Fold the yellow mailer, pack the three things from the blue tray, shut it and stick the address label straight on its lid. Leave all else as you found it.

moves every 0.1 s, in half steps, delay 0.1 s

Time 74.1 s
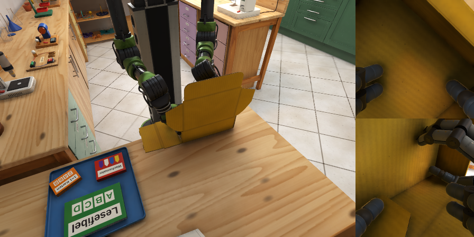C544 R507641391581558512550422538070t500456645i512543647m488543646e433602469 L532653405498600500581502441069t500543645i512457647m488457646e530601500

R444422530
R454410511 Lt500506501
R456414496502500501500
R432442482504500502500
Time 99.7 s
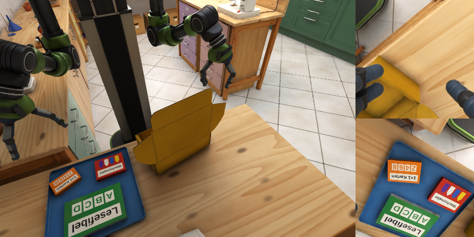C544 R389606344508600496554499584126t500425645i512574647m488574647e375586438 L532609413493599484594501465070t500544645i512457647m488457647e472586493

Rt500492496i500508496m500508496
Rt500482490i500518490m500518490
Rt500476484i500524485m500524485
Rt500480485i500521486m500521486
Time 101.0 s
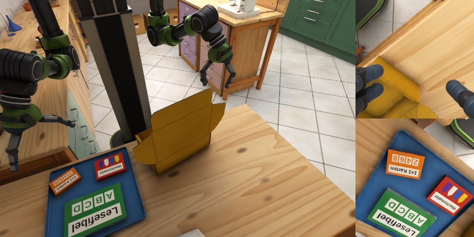C544 R397613336504600498538500593126t500411636i512589638m488590636e378585430 L532609413493599484594501465070t500544645i512457647m488457647e472587493

R593578414502438512500t500512508i500487508m500486509
R593580414502438512500t500504502i500495503m500494503
R593580414502440512500t500516506i500485506m500485506
R593580414500440511500t500505502i500496501m500495502
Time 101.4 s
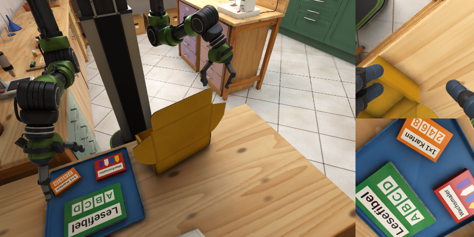C544 R412626322497600501505500600126t500421643i512578645m488578644e384582418 L532609413493599484594501465070t500544645i512457647m488457647e472586493

R589574418500442511500t500517506i500487504m500487505
R564554442499458508500t500496499i500503499m500502500
R537528470498476504500t500494498
R513510490
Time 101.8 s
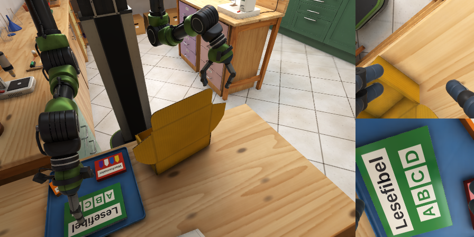C544 R424637310491600500477498597123t500430647i512570647m488571648e391577406 L532609413493599484594501465070t500544645i512457647m488457647e472586493

hold
hold
hold
R496530498502506490500t500498499i500502499m500502499
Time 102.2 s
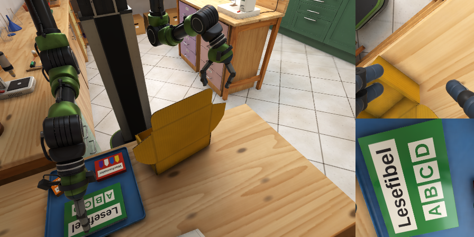C544 R425638310491600499475499597126t500424645i512574646m488574647e391577406 L532609413493599484594501465070t500544645i512457647m488457647e472586493

R492560499503512484500
R490574498503514482500
R493568501i500501500
R494544508
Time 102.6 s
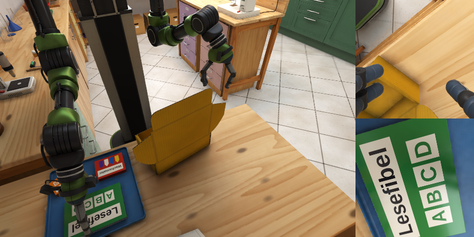C544 R425646309498600501480499598126t500423644i512576645m488576646e390576405 L532609413493599484594501465070t500544645i512457647m488457647e472586493

R496524516
R496518516
R498518510
R498518506
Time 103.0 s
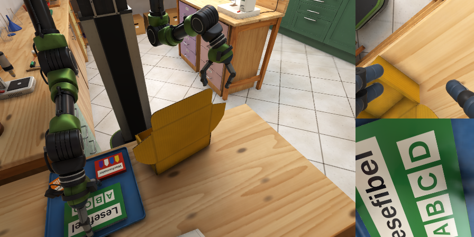C544 R424651311500600501481499598126t500422644i512577645m488576646e389577406 L532609413493599484594501465070t500544645i512457647m488457647e472586493

hold
R499504502t500502501
hold
hold
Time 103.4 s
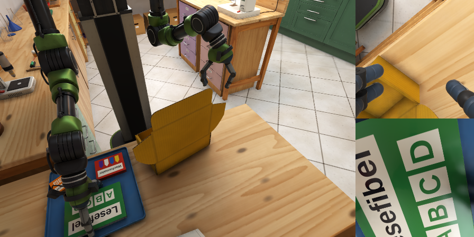C544 R424653311500600501481499598126t500421643i512573646m488573646e389577406 L532609413493599484594501465070t500544645i512457647m488457647e472586493

Rt500501500i500494501m500494501
hold
Rm500496501
Rt500499500i500494501m500494501
Rt500499499i500494500m500494500
Ri500494500
Ri500495500m500495500
Rt500498499i500494500m500499500
Rt500497499i500493501
Rt500497499i500493501
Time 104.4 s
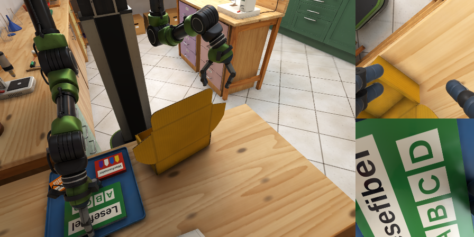C544 R424653311500600501481499598126t500418641i512563646m488567646e389577406 L532609413493599484594501465070t500544645i512457647m488457647e472586493

Ri500493501
hold
Rt500502501i500498501m500498501
Rt500512505i500490502m500489502
Rt500523508i500481502m500481503
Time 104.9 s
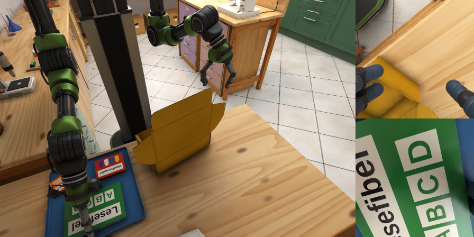C544 R424653311500600501481499598126t500418642i512562646m488566646e389577406 L532609413493599484594501465070t500544645i512457647m488457647e472586493

Rt500530508i500474502m500475503
Rm500475503
Rt500532508i500470500m500470501
R499496502
R499486502
R499464502
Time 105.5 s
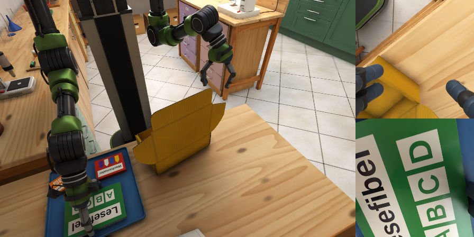C544 R424653311500600501481499598122t500423643i512560646m488564646e389577406 L532609413493599484594501465070t500544645i512457647m488457647e472587493

R499432502
R494410519498502499500
R489402547
R483412582497504497500
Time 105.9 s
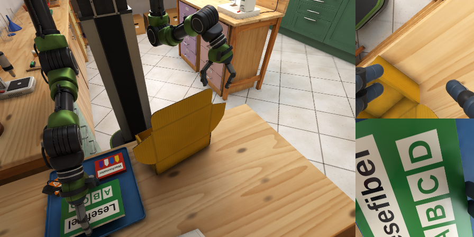C544 R424643312500600501481499598122t500423643i512559646m488564646e388579411 L532609413493599484594501465070t500544645i512457647m488457647e472586493

R479424606497504497500
R488438621497504497500
R506450624
R534462619502500501500
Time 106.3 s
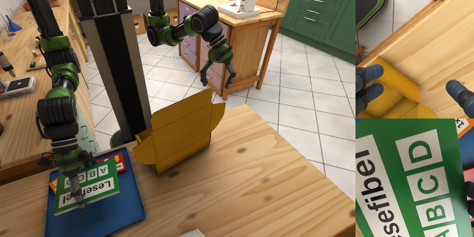C544 R421631328502600498483502599122t500423643i512559646m488564646e382585427 L532609413493599484594501465070t500544645i512457647m488457647e472586493

R562474605506496502500
R585484591507494503500
R601492578509490504500
R608496568509490504500
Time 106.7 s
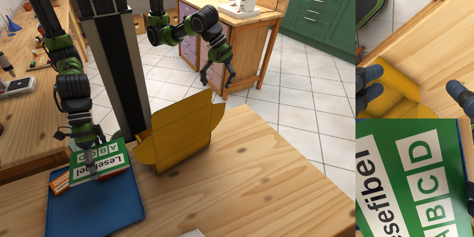C544 R431627344500600500482500598122t500423643i512559646m488564646e382586433 L532609413493599484594501465070t500544645i512457647m488457647e472587493

R611498565511490505500
R611498565511490505500
R611498565511490505500
R611498565509490504500
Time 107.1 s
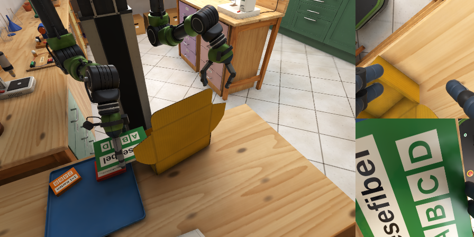C544 R449627355497600506476494597122t500423643i512559646m488564646e388584430 L532609413493599484594501465070t500544645i512457647m488457647e472586493

R610498562509490504500
R610498562509490504500
R610498562509490504500
R610498562509490504500t500531508
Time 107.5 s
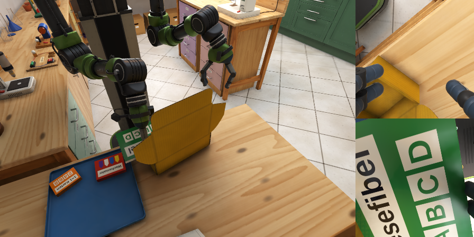C544 R466627365494599511471488595122t500423643i512559646m488564646e398582427 L532609413493599484594501465070t500544645i512457647m488457647e472586493

R610498564509488504500
R592498554507490503500
R559496536
hold
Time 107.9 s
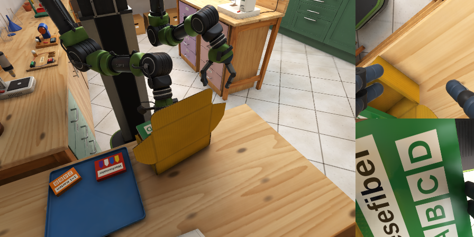C544 R483628374490598515466483592122t500422643i512559646m488563646e408578425 L532609413493599484594501465070t500544645i512457647m488457647e472586493

hold
R499498502
hold
hold
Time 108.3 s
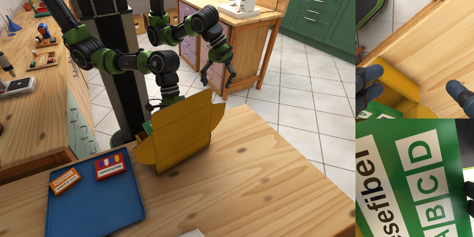C544 R485627375490598515465482592122t500422643i512559646m488563646e409577425 L532609413493599484594501465070t500544645i512457647m488457647e472586493

hold
hold
R496498500
hold
R496496498
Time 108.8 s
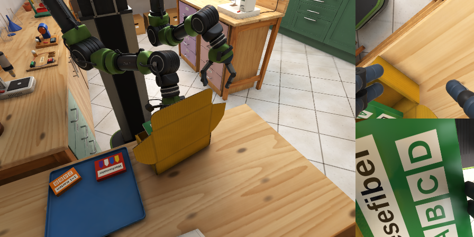C544 R485627375490598515465482592122t500422643i512559646m488563646e409578425 L532609413493599484594501465070t500544645i512457647m488457647e472586493

Rt500530508
R498496499
R497498501
hold
